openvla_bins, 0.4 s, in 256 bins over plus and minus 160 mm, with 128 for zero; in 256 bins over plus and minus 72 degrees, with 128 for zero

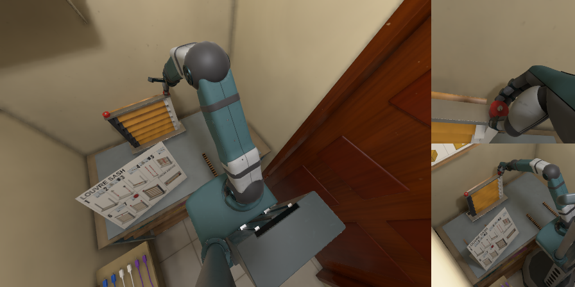R -283 -291 816, -36 50 79, -12 -86 49, 24, tips 13 27 124, 22 65 126, 6 68 125. Base. Camera 1695, 0 -51 -86

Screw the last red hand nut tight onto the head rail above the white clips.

126 128 127 130 131 110 100 123 106 133 128 144 131 129 142 130 128 128 128
